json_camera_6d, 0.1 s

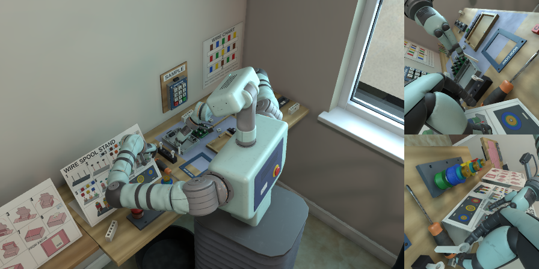R -104 46 1884, -28 51 82, -70 48 -53, 7, tips 13 25 104, 13 52 105, 5 37 54. L -232 108 1826, -16 64 75, -65 51 -56, 20, tips 13 -16 105, 13 -62 105, 5 -37 62. Base. Camera 1441, 0 -74 -67
{"right": {"position": [-0.104, 0.046, 1.884], "rotation": [0.661, 0.716, -0.223, -0.698, 0.478, -0.533], "gripper": 0.007, "thumb": [0.013, 0.025, 0.104], "index": [0.013, 0.052, 0.105], "middle": [0.005, 0.037, 0.054]}, "left": {"position": [-0.232, 0.108, 1.826], "rotation": [0.741, 0.581, -0.338, -0.654, 0.507, -0.562], "gripper": 0.020, "thumb": [0.013, -0.016, 0.105], "index": [0.013, -0.062, 0.105], "middle": [0.005, -0.037, 0.062]}, "base": [0.000, 0.000, 0.000]}

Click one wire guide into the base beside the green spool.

{"right": {"position": [-0.075, 0.077, 1.855], "rotation": [0.663, 0.713, -0.227, -0.697, 0.478, -0.534], "gripper": 0.000, "thumb": [0.014, 0.036, 0.102], "index": [0.015, 0.043, 0.102], "middle": [0.005, 0.037, 0.053]}, "left": {"position": [-0.200, 0.089, 1.863], "rotation": [0.719, 0.627, -0.301, -0.667, 0.501, -0.551], "gripper": 0.020, "thumb": [0.013, -0.016, 0.105], "index": [0.013, -0.062, 0.105], "middle": [0.005, -0.037, 0.062]}, "base": [0.000, 0.000, 0.000]}
